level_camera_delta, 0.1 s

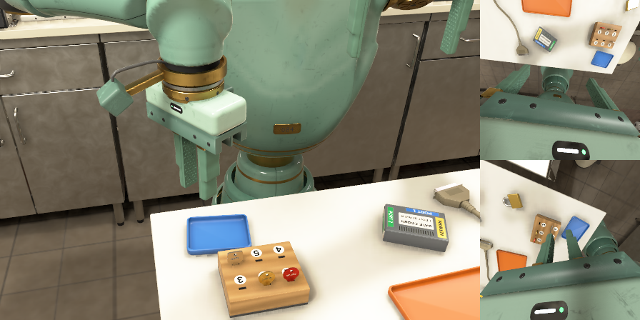R -46 323 434, 0 100 0, -73 0 69, 24. L 199 190 537, 0 100 0, -99 0 -12, 110. Camera 489, 1 56 83, 100 -1 0

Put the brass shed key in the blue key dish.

R530518486499520500500 L500500500
